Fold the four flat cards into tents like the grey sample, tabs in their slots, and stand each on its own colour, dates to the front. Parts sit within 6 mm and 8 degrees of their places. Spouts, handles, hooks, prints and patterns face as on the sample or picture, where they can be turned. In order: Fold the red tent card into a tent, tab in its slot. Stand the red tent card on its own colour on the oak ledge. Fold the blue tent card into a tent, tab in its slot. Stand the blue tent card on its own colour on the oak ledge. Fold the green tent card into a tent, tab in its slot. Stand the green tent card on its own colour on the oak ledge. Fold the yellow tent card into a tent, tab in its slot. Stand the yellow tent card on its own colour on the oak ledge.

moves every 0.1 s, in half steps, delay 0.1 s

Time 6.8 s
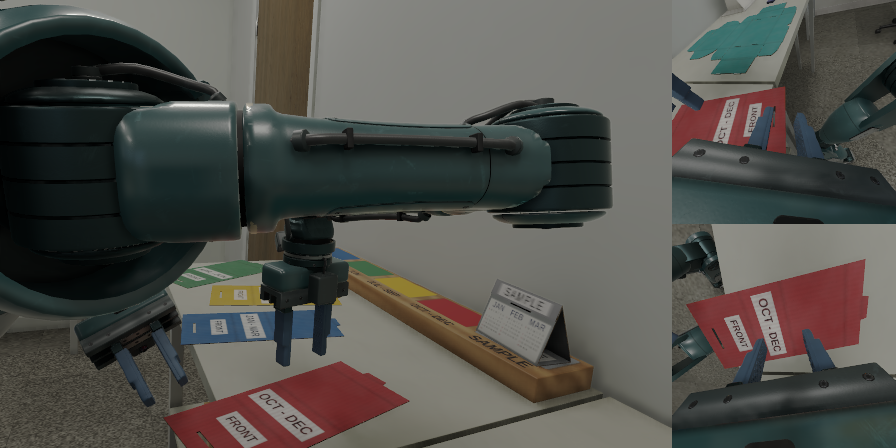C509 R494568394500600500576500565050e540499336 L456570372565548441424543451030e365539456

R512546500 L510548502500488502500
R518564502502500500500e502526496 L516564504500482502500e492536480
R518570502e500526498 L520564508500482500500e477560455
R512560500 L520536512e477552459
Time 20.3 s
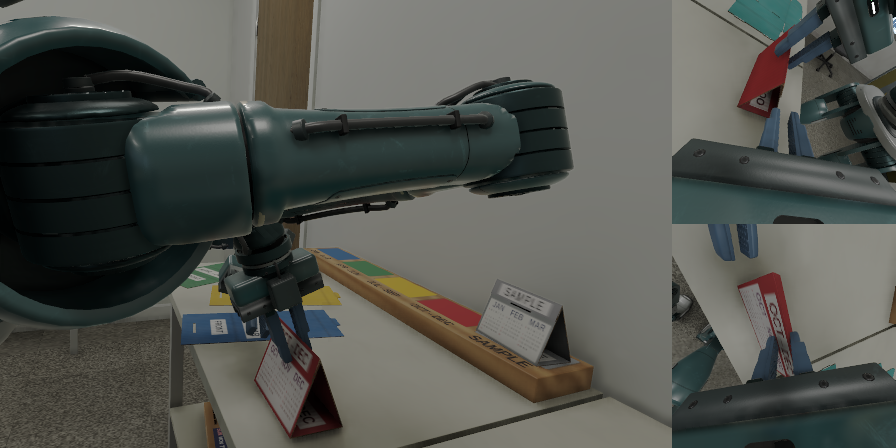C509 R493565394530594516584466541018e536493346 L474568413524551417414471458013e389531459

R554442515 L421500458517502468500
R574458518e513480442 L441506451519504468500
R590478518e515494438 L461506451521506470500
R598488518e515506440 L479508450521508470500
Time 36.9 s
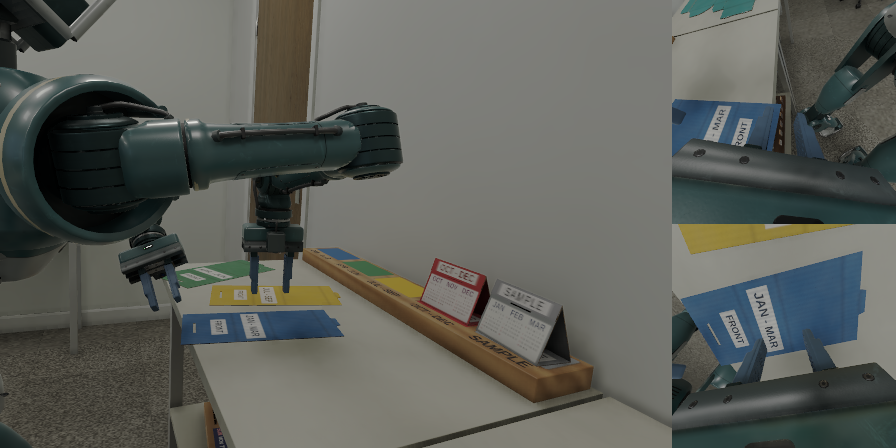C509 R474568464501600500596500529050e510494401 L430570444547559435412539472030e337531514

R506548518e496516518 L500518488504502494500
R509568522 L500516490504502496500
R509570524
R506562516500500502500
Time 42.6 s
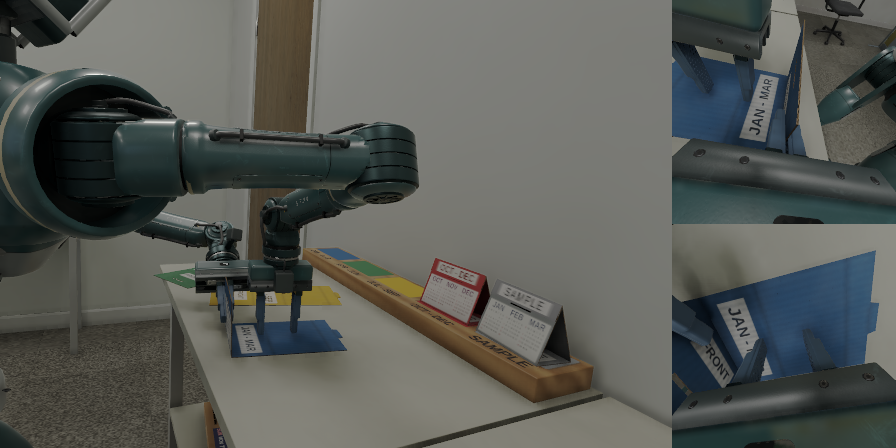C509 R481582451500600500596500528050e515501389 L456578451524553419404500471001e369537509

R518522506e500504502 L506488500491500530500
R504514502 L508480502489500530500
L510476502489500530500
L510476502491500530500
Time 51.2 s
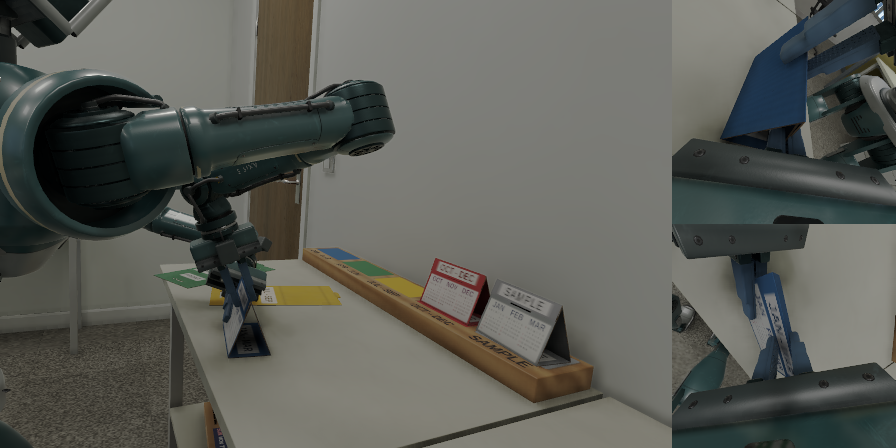C509 R465567446534594510590465527018e507486405 L457579451507550414410466473001e380536505

hold
hold
L500496508
L499484526
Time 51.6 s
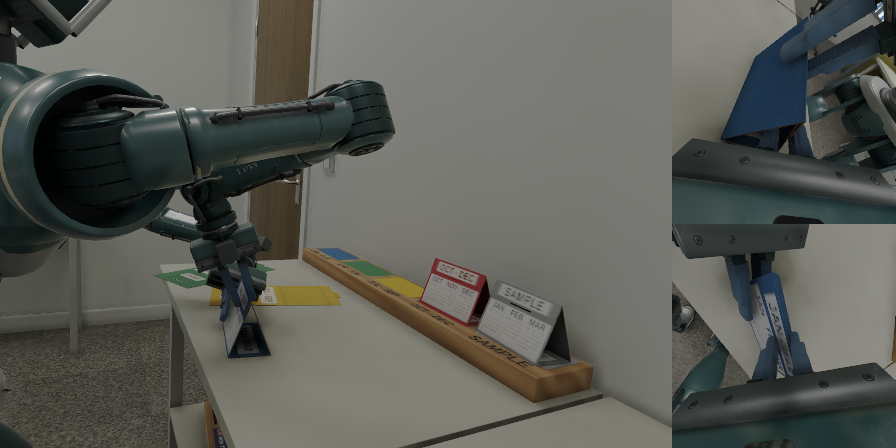C509 R465567446534594510590465527018e507486405 L457579451507550414410466473013e380536505

L497472548
L494460568
R502492502 L484456570500500496500
R508474504 L461460557504500488500
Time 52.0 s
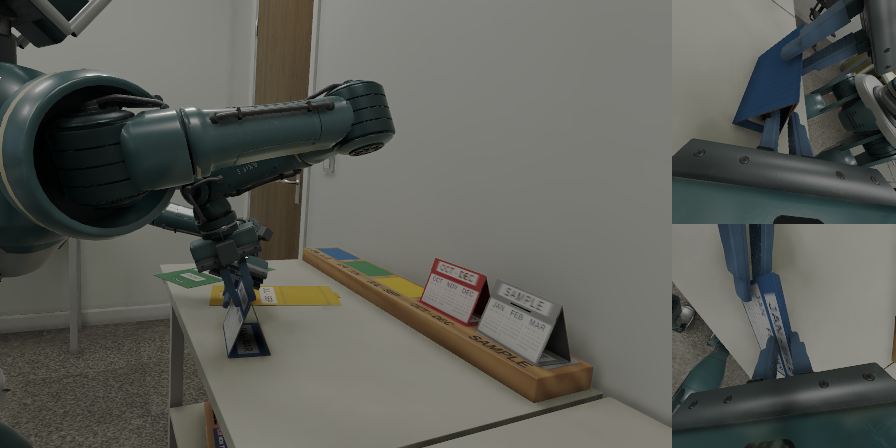C509 R465567445534594510590465527018e507486405 L456572462507550414410466473013e377531509

R522454505 L437472527506500480500
R542444511500498500500 L422486498507498474500
R562450515 L421498474509496472500
R582468520500496500500 L437502463511494470500
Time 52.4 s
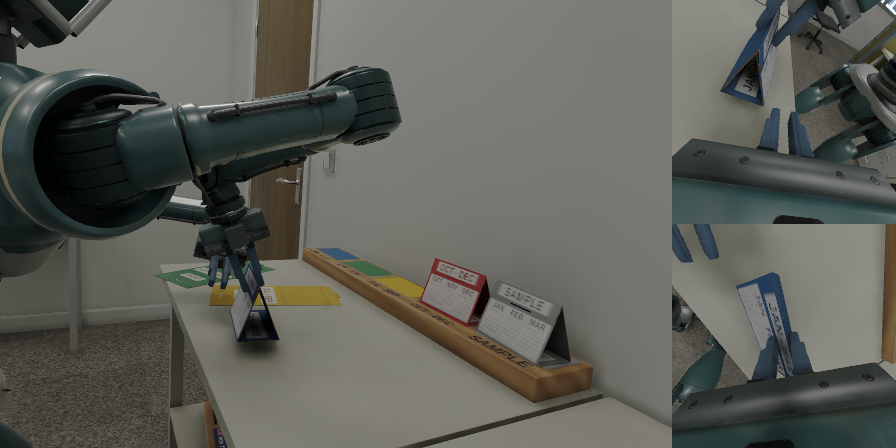C509 R470559447533594511590465527018e509482399 L445567467514552416407479471013e362530514

R595482524502494500500 L457504459511492470500
R599488524500494500500e515506442 L475506457513488470500
R599490524500494500500e509504454 L485508454513486472500
R599490524500494498500e507506462 L491508454513486472500
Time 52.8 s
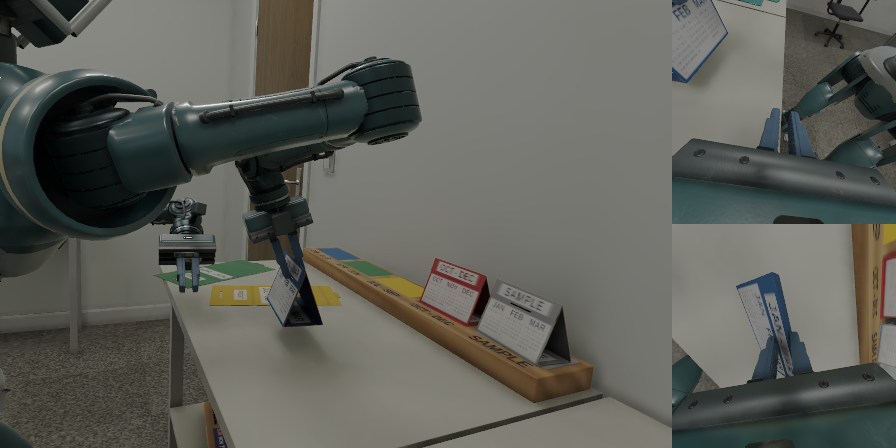C509 R489554451532594512589465530018e512483385 L435568459532554422407503464013e343532514

R599490524502494498500e505510470 L497508456513484472500
R599490524502494500500e503508478 L499508458513484472500
R599490524500494500500 L499508458513484472500
R599490524500492498500 L499506460513484474500
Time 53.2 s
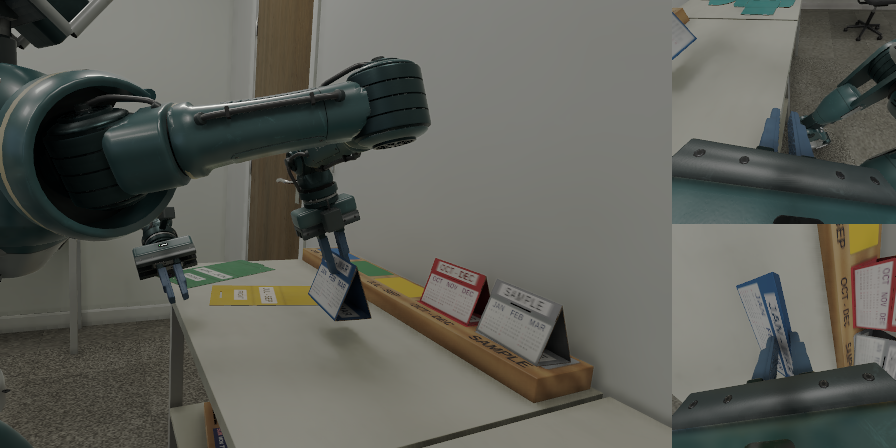C509 R510552456532594513587465534018e514484379 L434569450551553432414526455013e335533513

R597490524500492498500 L499502464509488478500e488508494
R597490524502494500500 L500500480506494488500e496506496
R591490524502494500500 Le498500500
R572492518
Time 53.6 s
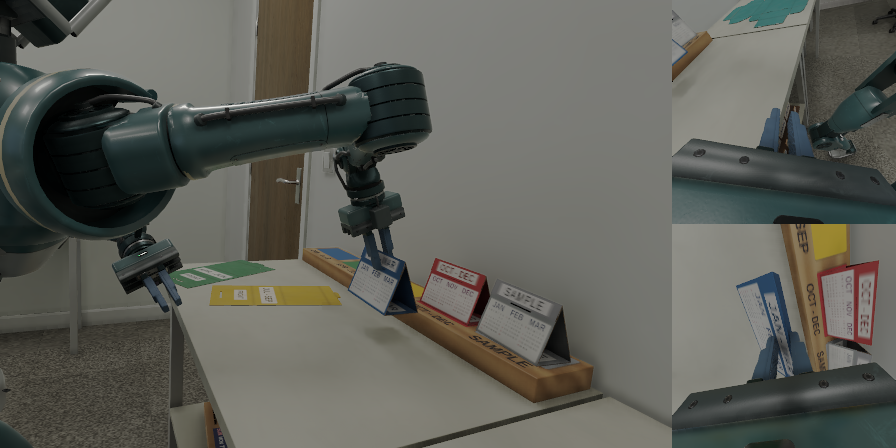C509 R531550461531594515586465538018e514486379 L434570443565548441424542451013e332535512

R550494513500496498500 L500502502500500500500
R526496505
hold
L500500500
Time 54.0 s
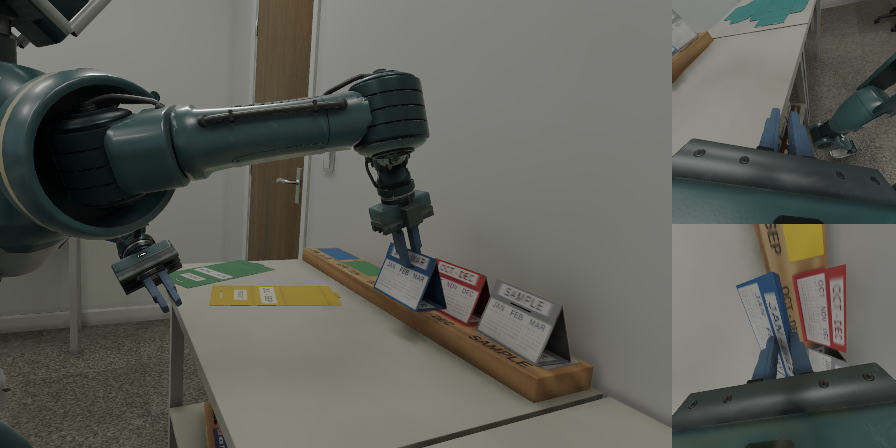C509 R542549464531594515584465541018e514487381 L434570443565548441424542451013e332535512

hold
hold
B501502500
B502505500
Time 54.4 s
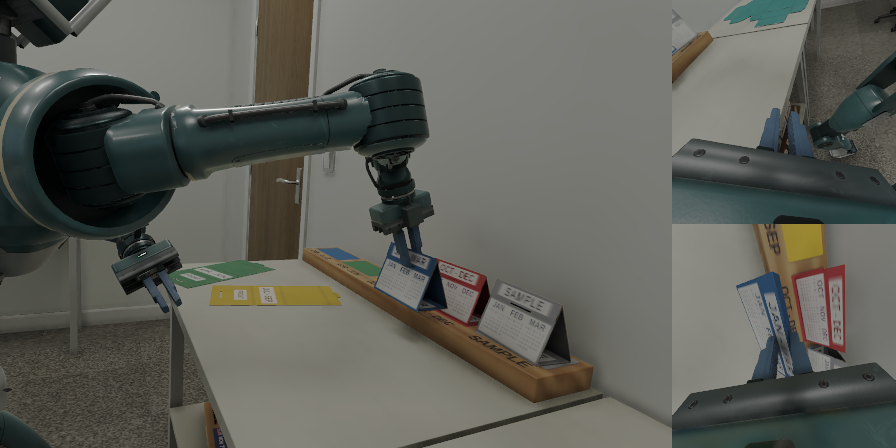C509 R542549464532594516584465541018e514487381 L434570443565548441424542451013e332535512

B504508500
B506511500
B507514500
B508517500
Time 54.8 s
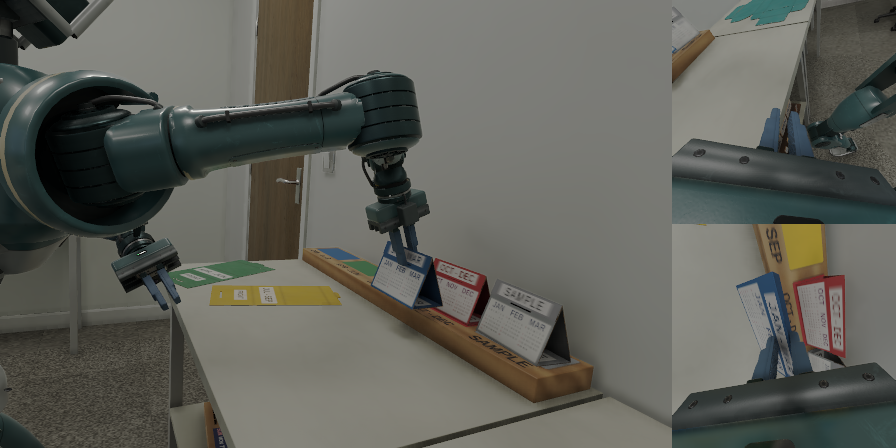C509 R540549468532594516584465541018e512487386 L432570447565548441424542451013e330535516

B509519500
B511521500
B512524500
B513527500
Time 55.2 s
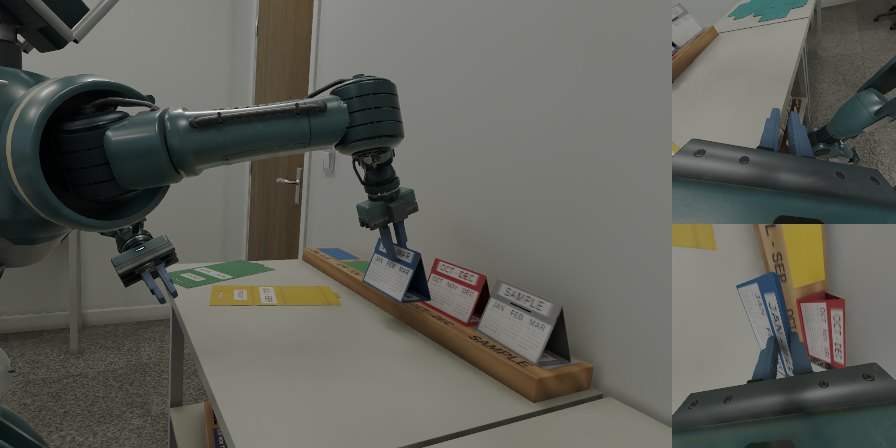C509 R536549476532594516584465540018e509487392 L428570455565548441424542451013e327535522

B514529500
B515531501
B516532501
B517535500
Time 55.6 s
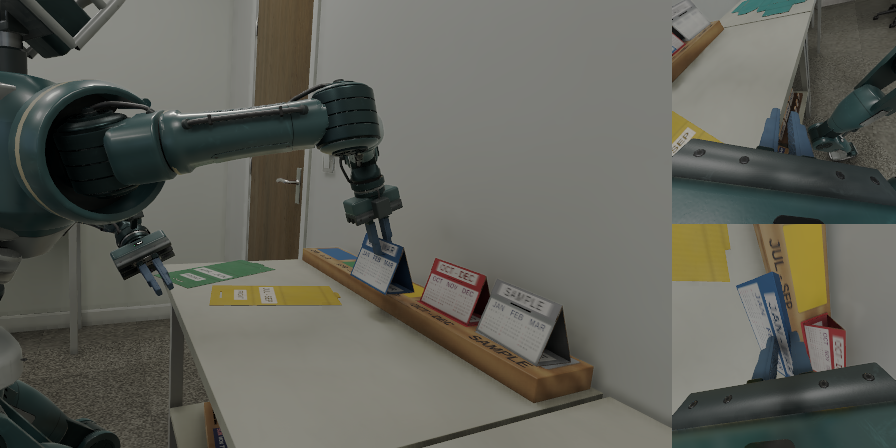C509 R529549490532594516584465541018e501487408 L420570469565548441424542451013e319535538

B518536500
B518538500
B519539500
B519540500
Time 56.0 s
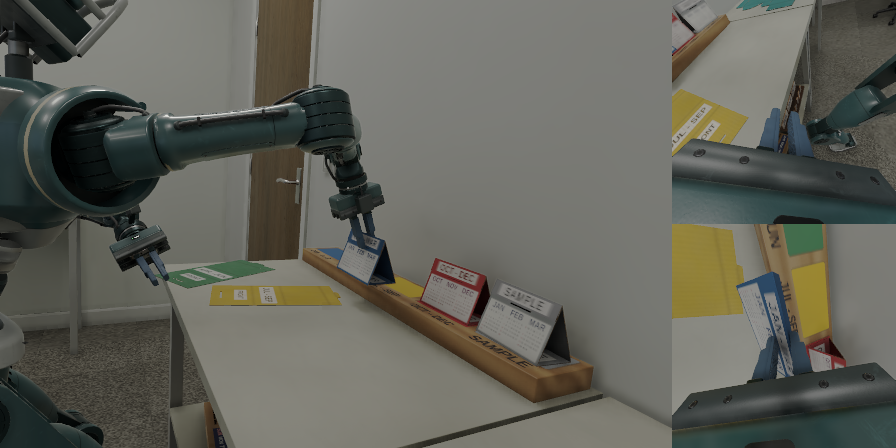C509 R522549503532594516584465541018e495487419 L414570482565548441424542451013e313535549

B520540500
B520540501
B521541501
B520542500
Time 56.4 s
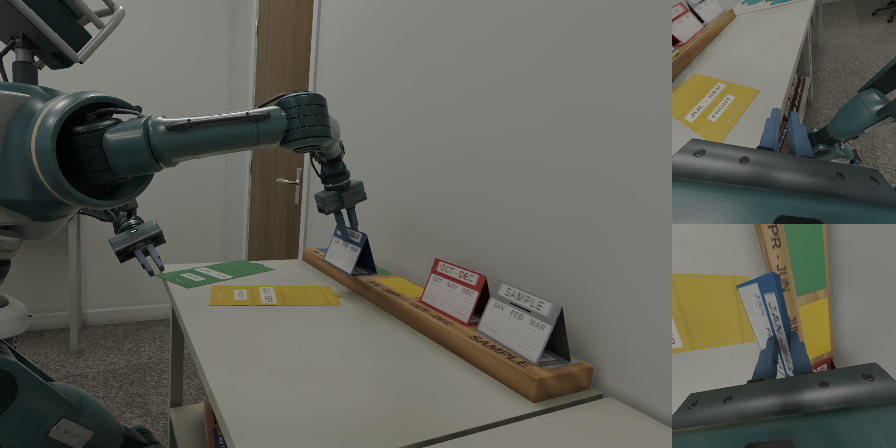C509 R514549520531594516584465541018e487487436 L405570499565548441424542450013e305535566

B520541500
B520540500
B520540500
B519540500
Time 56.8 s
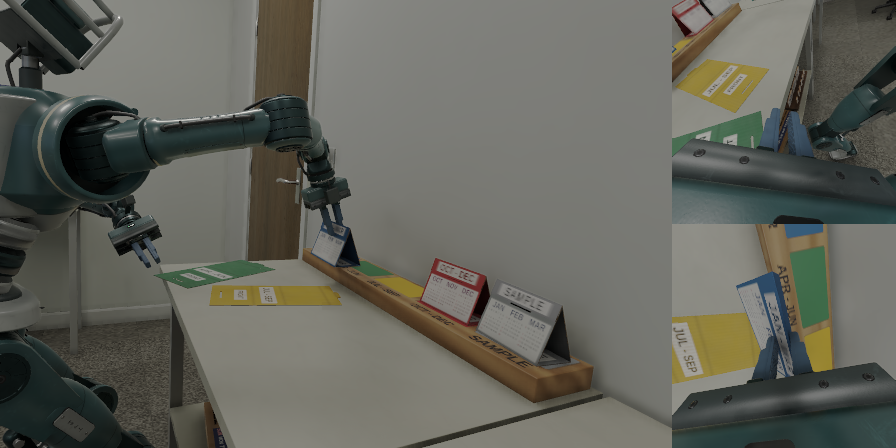C509 R505549538532594516584465541018e478487453 L396570516565548441424542450013e296535583

B519538500
B518538500
B517536500
B517534501
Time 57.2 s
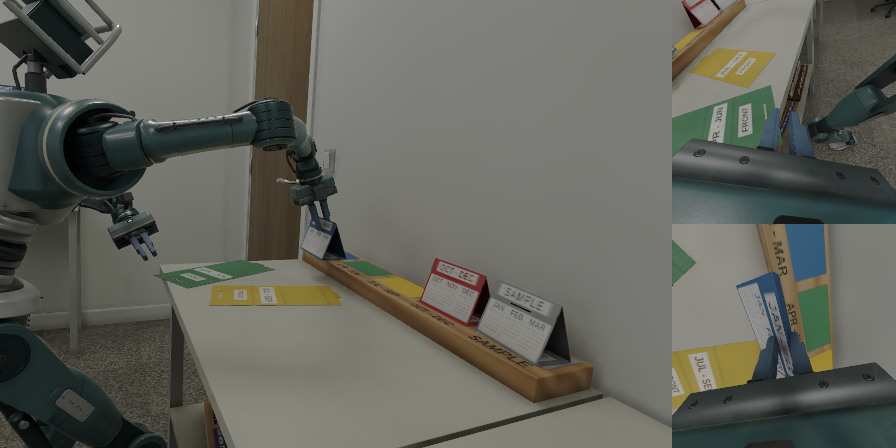C509 R497549554531594516584465541018e470487469 L388570533565548441424542450013e288535599

B516532501
B515531500
B514529500
B513526500
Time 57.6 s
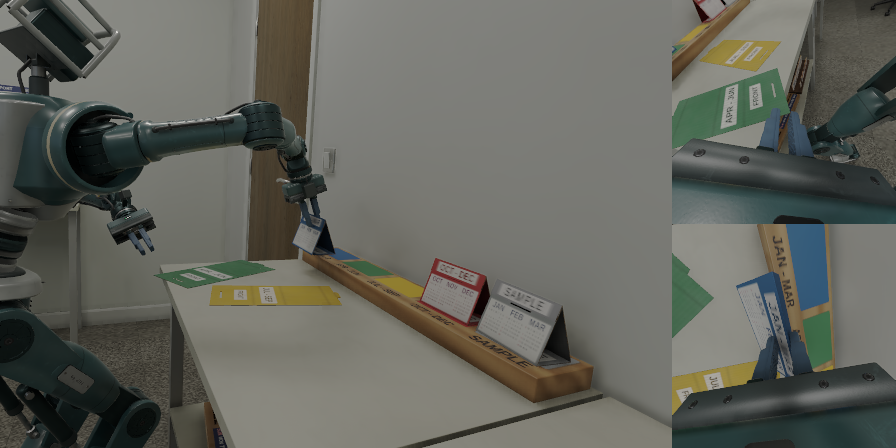C509 R490549567532594516584465541018e463487483 L381570546565548441424542450013e280535613

B512524500
B511521500
B509519500
B508516500
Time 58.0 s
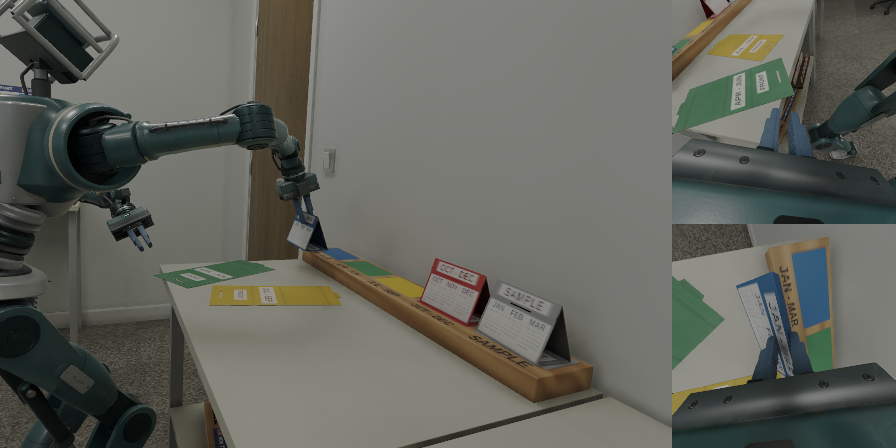C509 R485549577532594516584465541018e457487494 L376570556565548441424542450013e275535623

B506513500
B505510500
B504508500
B503505500
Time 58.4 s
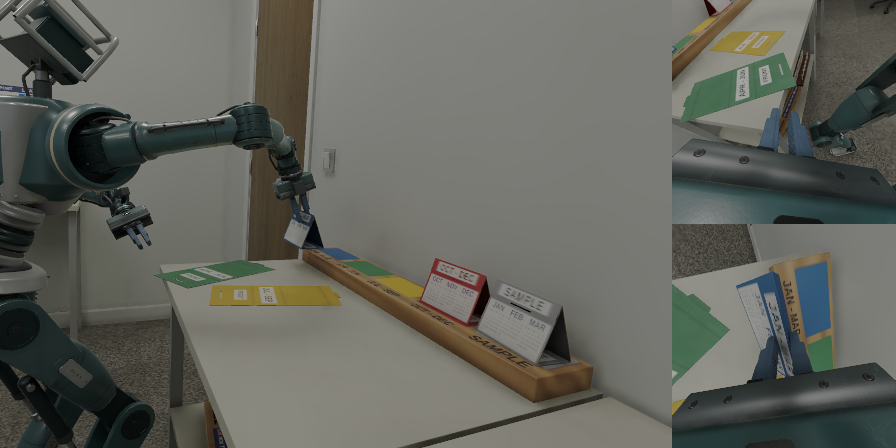C509 R482549582532594516584465541018e454487499 L374570561565548441424542450013e272535629

hold
hold
R504500500
R524502511
